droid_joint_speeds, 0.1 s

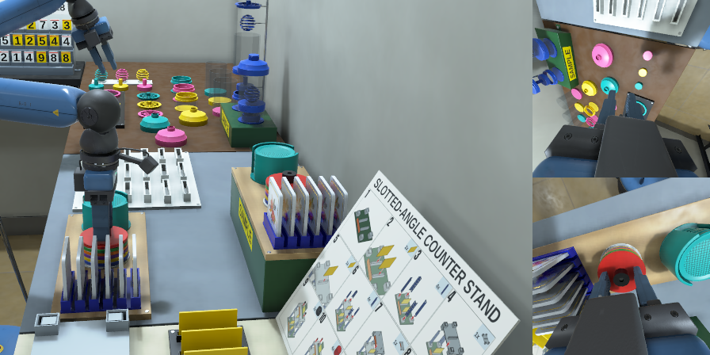R joints 24 1 89 0 -90 160, 410 -363 65, 0 0 -100, 7 100 0, 44. L joints 19 -13 126 -1 -90 -111, 407 332 212, 37 14 -92, -93 5 -36, 22. Torso joints 833. Base. Camera 463 -1539 630, 19 91 -37, 98 -19 5

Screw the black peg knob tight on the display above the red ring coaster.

[-0.03, -0.11, 0.51, -0.01, -0.17, 0.03, 0.53, 0.01, 0.00, 0.00, 0.00, 0.00, -0.01, 0.77, 0.001, 0.000, 0.000, 0.00]
